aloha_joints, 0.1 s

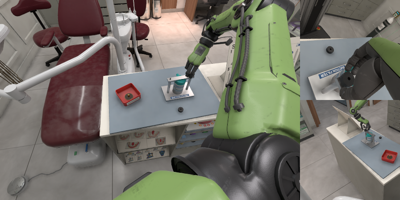R joints -64 128 53 86 27, 439 -490 154, 8 2 -100, -32 95 0, 35, tips 15 22 124, 23 72 126, 6 72 125, -10 40 66. Torso joints 678. Base. Camera 113 -38 623, 50 -30 -81, -52 -86 0
[-1.118, 2.238, 0.927, 1.493, 0.472, 0.36, 0.015, 0.022, 0.124, 0.023, 0.072, 0.126, 0.006, 0.072, 0.125, -0.010, 0.040, 0.066, 0.678, 0.000, 0.000, 0.000]

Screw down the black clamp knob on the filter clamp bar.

[-1.116, 2.238, 0.930, 1.490, 0.474, 0.25, 0.015, 0.027, 0.124, 0.024, 0.065, 0.126, 0.006, 0.067, 0.125, -0.010, 0.040, 0.066, 0.678, 0.000, 0.000, 0.000]
